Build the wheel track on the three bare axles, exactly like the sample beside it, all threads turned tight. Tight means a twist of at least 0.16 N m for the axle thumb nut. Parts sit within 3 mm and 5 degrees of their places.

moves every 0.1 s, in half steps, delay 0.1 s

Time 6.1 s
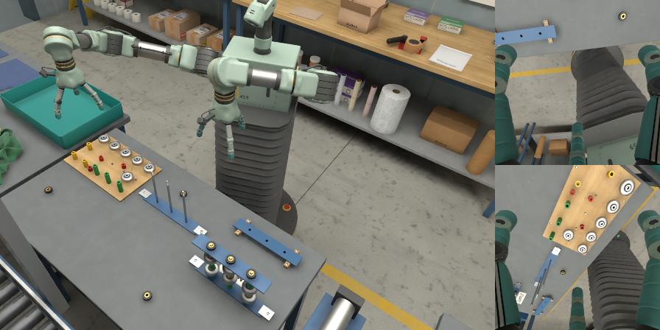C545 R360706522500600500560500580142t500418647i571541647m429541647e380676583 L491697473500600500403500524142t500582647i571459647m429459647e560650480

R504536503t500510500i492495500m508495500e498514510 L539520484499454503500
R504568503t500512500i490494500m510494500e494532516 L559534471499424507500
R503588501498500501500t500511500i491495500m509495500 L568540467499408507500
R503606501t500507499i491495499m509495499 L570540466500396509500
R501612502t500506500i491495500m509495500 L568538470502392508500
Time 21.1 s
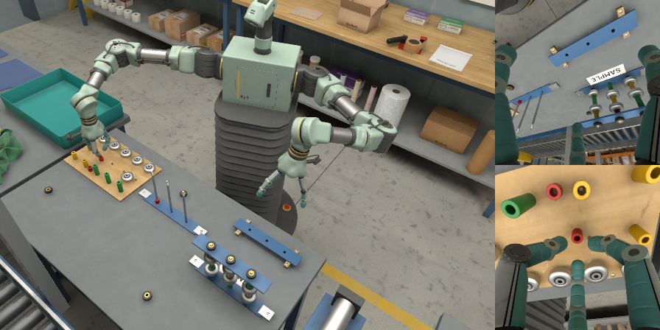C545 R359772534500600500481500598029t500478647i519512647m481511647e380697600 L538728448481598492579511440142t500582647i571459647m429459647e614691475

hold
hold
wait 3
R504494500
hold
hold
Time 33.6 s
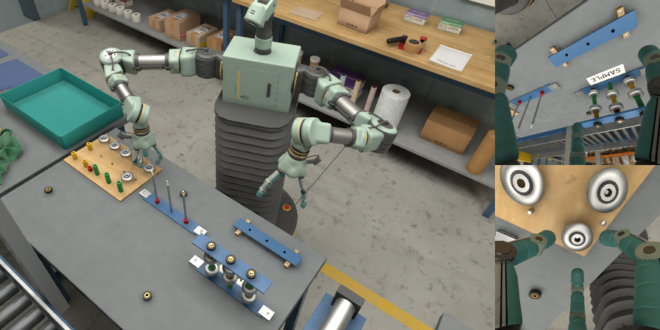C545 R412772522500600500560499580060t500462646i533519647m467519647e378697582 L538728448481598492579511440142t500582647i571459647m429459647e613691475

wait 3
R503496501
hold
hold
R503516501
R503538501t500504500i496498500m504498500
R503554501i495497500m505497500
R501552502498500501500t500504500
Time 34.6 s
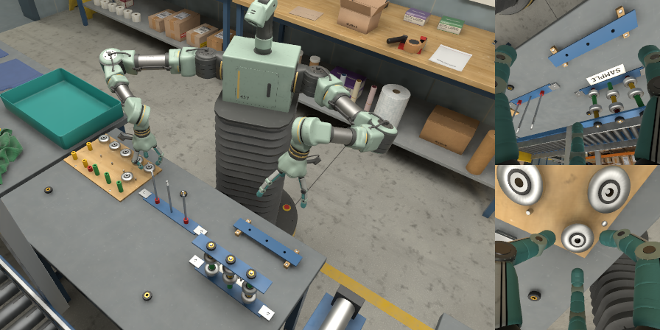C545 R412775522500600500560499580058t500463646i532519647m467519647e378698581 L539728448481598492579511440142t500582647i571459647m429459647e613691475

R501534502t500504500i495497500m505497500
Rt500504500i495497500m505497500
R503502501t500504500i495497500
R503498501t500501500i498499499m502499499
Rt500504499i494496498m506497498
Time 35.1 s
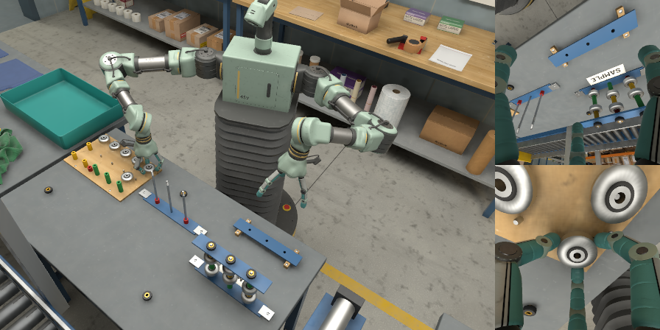C545 R412782522500600500560500580046t500468647i527515647m473515647e378700580 L538728448481598492579511440142t500582647i571459647m429459647e613691475

Rt500507498i490494496m510494496
Rt500509497i488493495m512493495
R501494502
R503482501m511494496
R504464498
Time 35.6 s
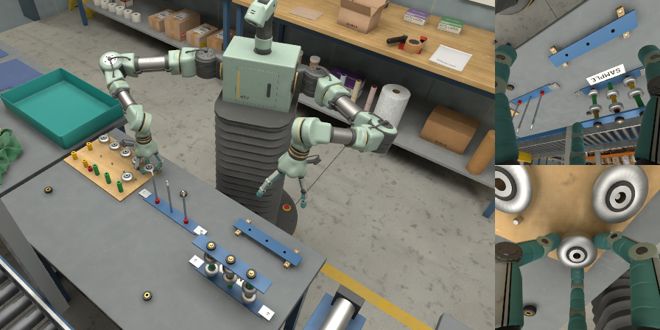C545 R412782522500600500560500580044t500469646i526515646m474515646e378700580 L538728448481598492579511440142t500582647i571459647m429459647e613691475

R507442488i489494496
R512424474
R518410458
R521400448e505462442 Le497504499
R522396440
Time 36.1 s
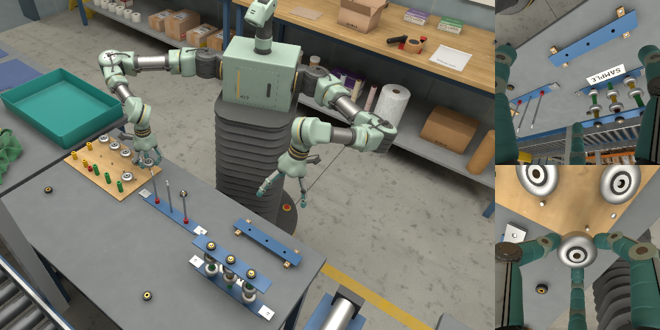C545 R414768517500600499560500580044t500469646i526515646m474515646e378697577 L538728448481598492579511440142t500582647i571459647m429459647e613691475

R525396437
R525402432
R528408429
R531414421
R534424415
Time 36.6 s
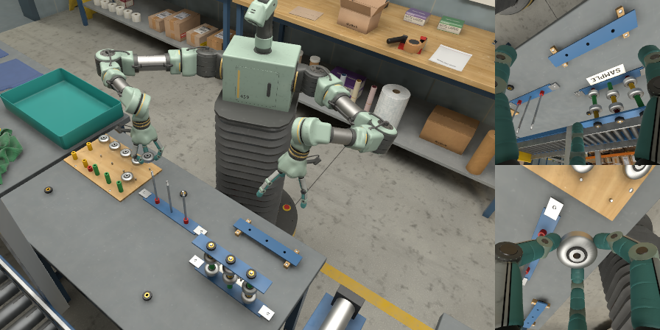C545 R419746501500600500560500580044t500469646i526515646m474515646e381688563 L538728448481598492579511440142t500582647i571459647m429459647e613691475

R534434410
R533446411
R528458424
R521470443
R514482469
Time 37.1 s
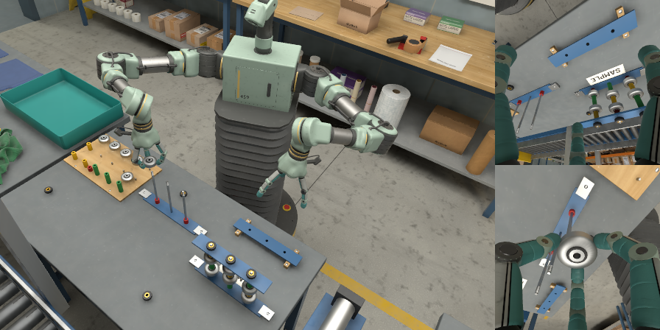C545 R426734482500600500560500580044t500469646i526515646m474515646e389679544 L539729447481598492579511440142t500582647i571459647m429459647e613691475

hold
hold
hold
Rm510493496
hold
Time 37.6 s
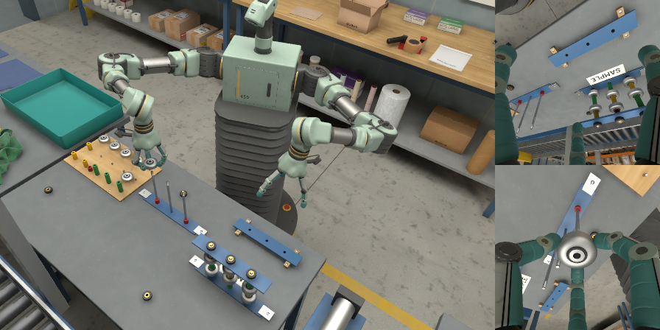C545 R427733479500600500560500580044t500469646i526515646m474515646e391678540 L539728448481598492579511440142t500582647i571459647m429459647e614691475

hold
hold
R500498504
hold
hold
hold
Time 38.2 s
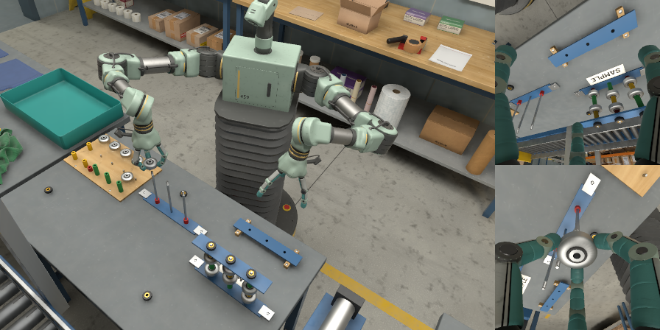C545 R427733479500600500560500580044t500469646i526515646m474514646e391678540 L539728448481598492579511440142t500582647i571459647m429459647e614691475

R501516502
R501532502
R502542504
R502536504
R502536504
R501542502502500499500
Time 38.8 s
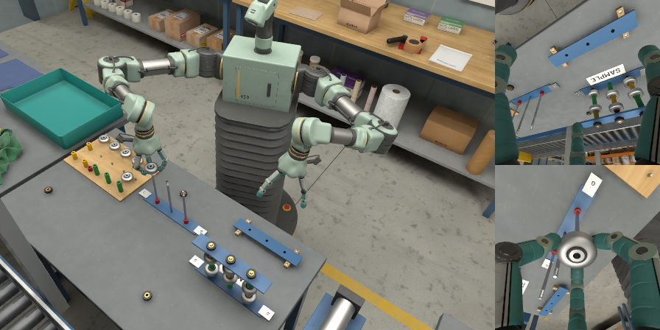C545 R427739479500600500560500580044t500469646i526515646m474514646e391682540 L539728448481598492579511440142t500582647i571459647m429459647e614691475

R498554496512500492500
R493566490523500482500
R489576487533500475500i489493496m510495497
R488578484535500472500
R488580484533500473500
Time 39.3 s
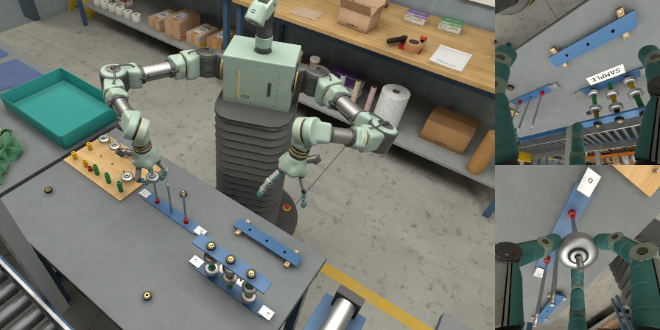C545 R426752479509599512560486579044t500471646i526517647m474516646e392689536 L539728448481598492579511440142t500582647i571459647m429459647e614691475

R488582484531500476500t500504499i489490496m512492496
R490588489519500484500i487491495
R492592493m511491495
R494582496m512491495
R496562497i486493495
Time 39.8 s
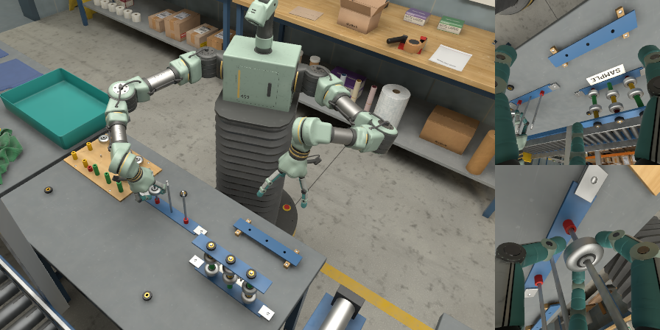C545 R425771477524592532555460573043t500476644i529516647m473517647e399700526 L539728448481598492579511440142t500582647i571459647m429459647e613691475

R496534495t500497501i491495497m508494497
Rt500489502i499500499m499499499
Rt500485502i505503499m493503499
Rt500487501i506504499m493503499
Ri506503500m494504500
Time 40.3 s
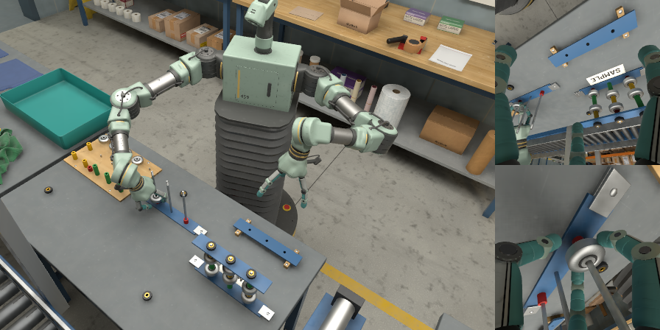C545 R425780477524592531555461573052t500467646i530517647m470517647e401705525 L539728448481598492579511440142t500582647i571459647m429459647e613691475

Ri503502500m497502500
hold
hold
Rm501500500
hold
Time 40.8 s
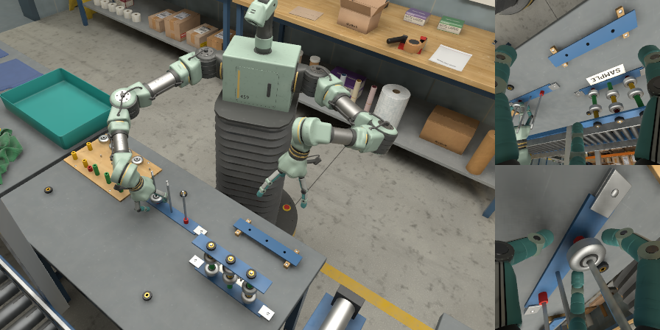C545 R425780476524592531555461574065t500460646i535520647m465520646e400705526 L539728448481598492579511440142t500582647i571459647m429459647e614691475

hold
R502478504
R502456504
R502422504
R502400504t500502500i498499500m502499500
R502382504t500503500i495497499m504497499
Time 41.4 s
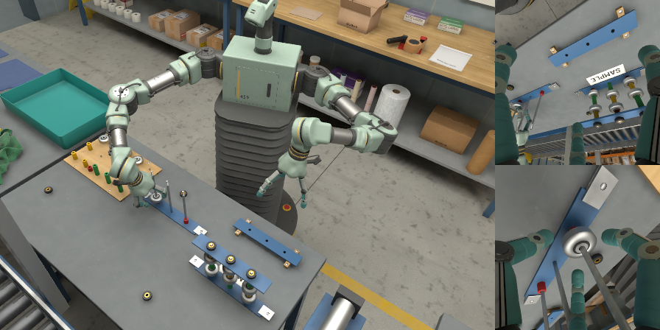C545 R425771476524592531555461574064t500460646i535520647m466520646e399702526 L539728448481598492579511440142t500582647i571459647m429459647e614691475

R500376504t500502500i498499500m501499500
R494376516497500504500t500503500i496498500m503498500
R489382532493500508500t500500501i501500500m499500500
R474404561489500510500m499500500
R462434587487500511500t500499500
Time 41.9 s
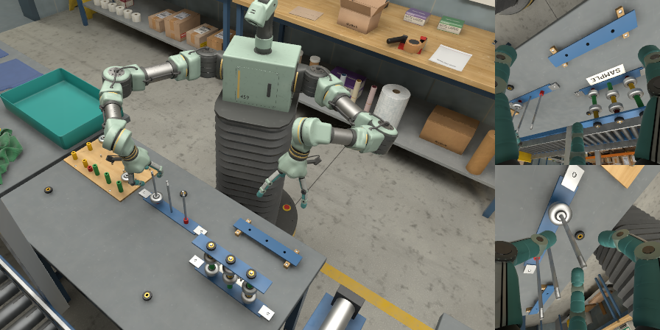C545 R423745479521594528557465575057t500463647i532518646m468518646e396686531 L539729447481598492579511440142t500582647i571459647m429459647e614691475

R452472608487500511500i501501500
R450500613486500511500
R449526611486500511500
R452540608486500511500
R456556601486500511500
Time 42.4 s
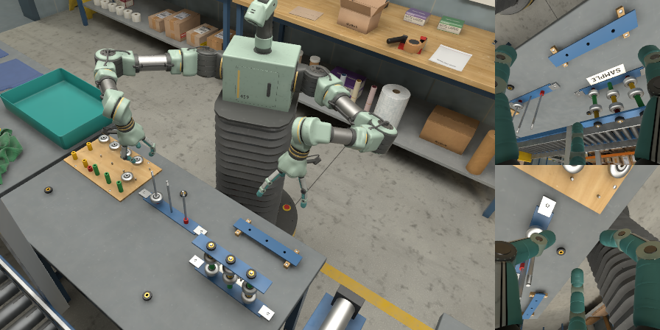C545 R412742502513598517559479578060t500462646i533519646m467519646e383684556 L539728448481598492579511440142t500582647i571459647m429459647e614691475

R458564598486500511500
R460574592486500511500
R461578590486500511500
R465580584487500511500
R468578577489500510500
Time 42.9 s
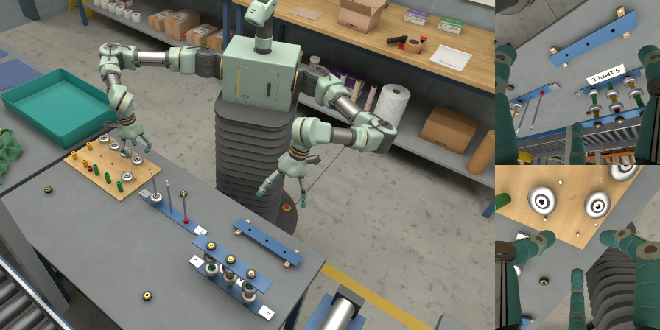C545 R402758523504600505560493580060t500462646i533519646m467519646e378692584 L538728448481598492579511440142t500582647i571459647m429459647e613691475

R477570558492500506500
R486556540494498505500
R493532519
R500512509
R501500502
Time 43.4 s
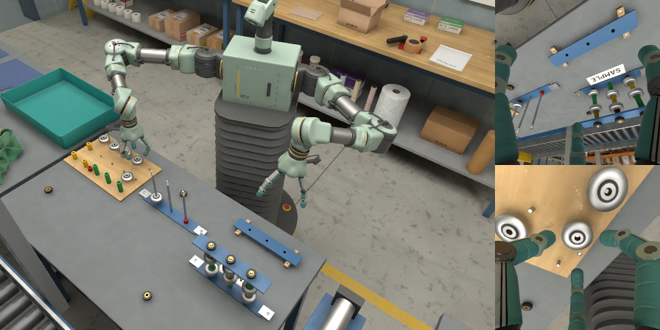C545 R398772533500600500560500580060t500462646i533519646m467519646e379696599 L538728448481598492579511440142t500582647i571459647m429459647e613691475

hold
hold
R501516502
R501536502t500504500i497498500m503499500
R503554501t500505500i496498500m504498500
R503552501i496498500
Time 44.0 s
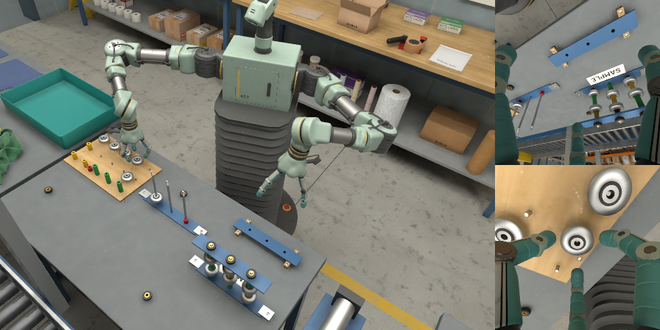C545 R397776533500600500560500580057t500464646i532518646m468518646e379697598 L538728448481598492579511440142t500582647i571459647m429459647e613691475

R503536501t500505500i496498500m503498500
Rt500505500i496498500m503498500
Rt500505500i496498500m503498500
Rt500499500i496498500m503498500
Rt500502500i498498500m502499500
Rt500506498i494496498m506497498
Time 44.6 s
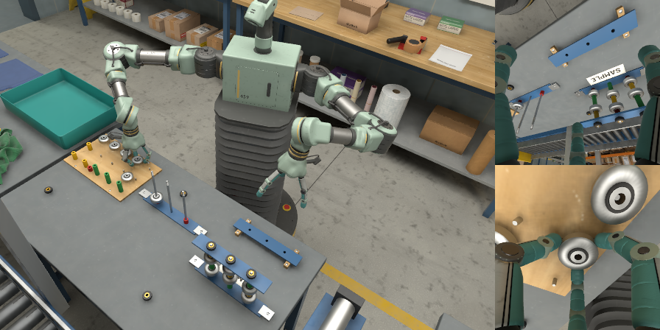C545 R398782533500600500560500580047t500469647i527516647m472516646e379698596 L538728448481598492579511440142t500582647i571459647m429459647e613691475

Rt500510497i490494496m510495497
Ri489494496m511494496
hold
hold
R503494501
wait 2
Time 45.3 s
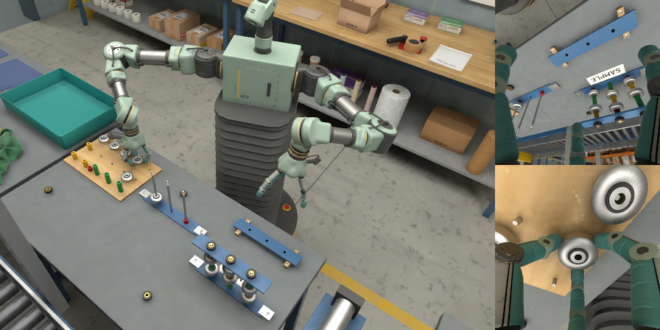C545 R398782533500600500560500580044t500471646i526515646m473515646e379698596 L538728448481598492579511440142t500582647i571459647m429459647e613691475

hold
R504478500
R507460497
R521434479
R535420458
R550408438500500500500
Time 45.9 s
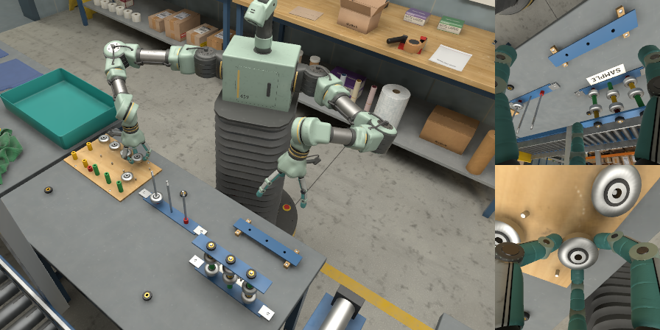C545 R399775531500600500560500580044t500471646i526515646m473515646e379697594 L538728448481598492579511440142t500582647i571459647m429459647e613691475

R558406428
R563406423e501464400 Le496500500
R562406421e506454393
R563404423
R563406423
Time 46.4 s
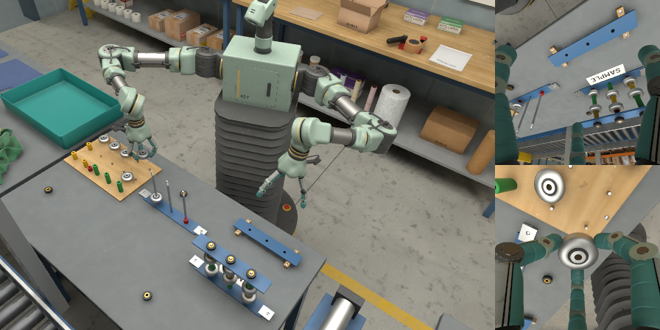C545 R411757516500600500560500580044t500471646i526515646m473515646e378691578 L538728447481598492579511440142t500582647i571459647m429459647e613691475

R566408421
R567414417
R571426412
R575440406
R579460402
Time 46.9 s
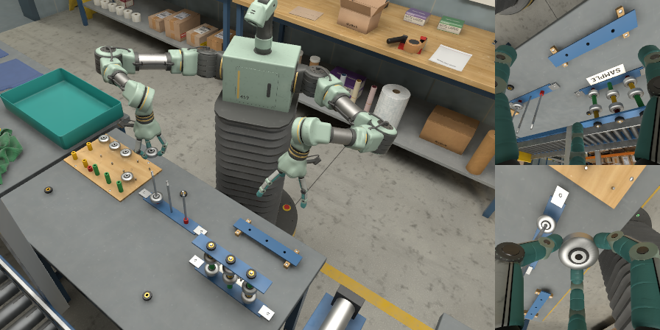C545 R425738497500600500560500580044t500472646i526515646m473515646e384680555 L539728448481598492579511440142t500582647i571459647m429459647e613691475

R582476398
R584490397
R583494396
R582498398
R579500402
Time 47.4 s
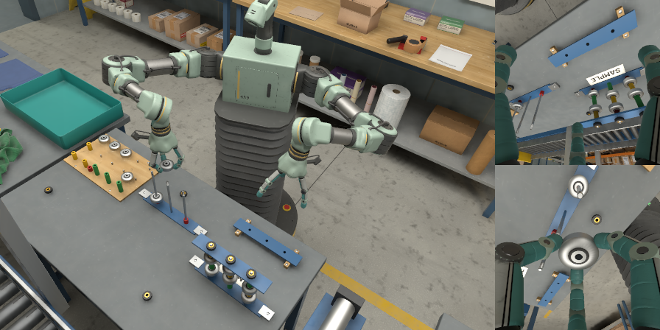C545 R443732474500600501560500580044t500472646i526515646m473515646e399676529 L539728448481598492579511440142t500582647i571459647m429459647e613691475

R567500419i489496496
R550500438
R526498467
hold
R501496502
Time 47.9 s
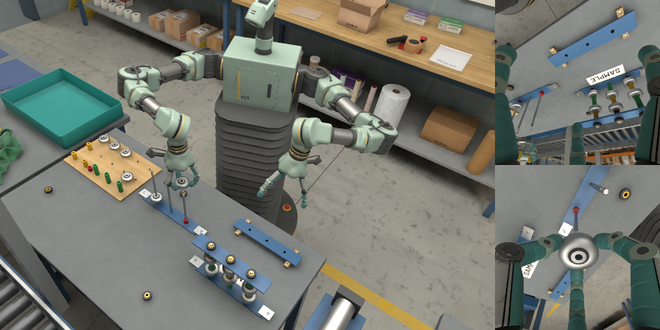C545 R457733457500600501560500580044t500472646i526515646m473515646e415675514 L539729447481598492579511440142t500582647i571459647m429459647e613691475

hold
hold
Rm511496496
hold
R498498501
R496498502
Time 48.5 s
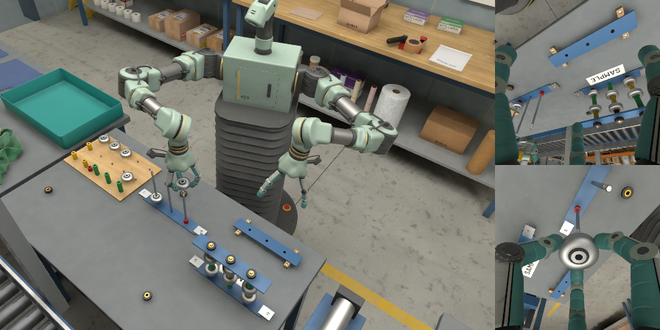C545 R457733457500600500560500580044t500472646i526515646m473515646e415675514 L539728447481598492579511440142t500582647i571459647m429459647e614691475

hold
hold
hold
R500516504i489495496m512497497
R499532503
R499542503
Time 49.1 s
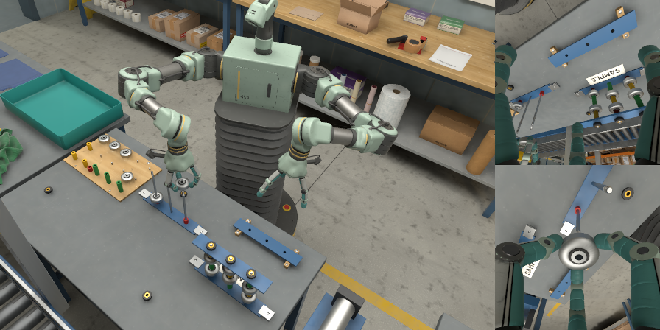C545 R456733456500600500560500580044t500472646i526515646m473515646e415676514 L539728448481598492579511440142t500582647i571459647m429459647e614691475

R499536503
R499536503
R499542503501500497500
R497556499511500490500
R493568495523500482500
